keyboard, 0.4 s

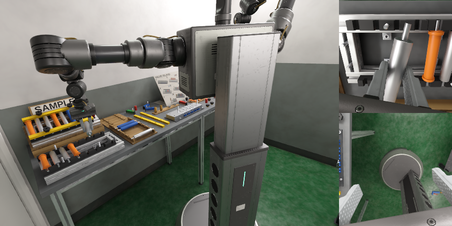R 430 102 1117, 0 100 0, 92 0 -40, 110. L -442 368 769, -3 100 4, -87 0 -50, 24. Base. Camera 525, -3 38 93, 100 7 0

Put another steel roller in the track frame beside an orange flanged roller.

L> a29 f34 s21 i1 q11 x10
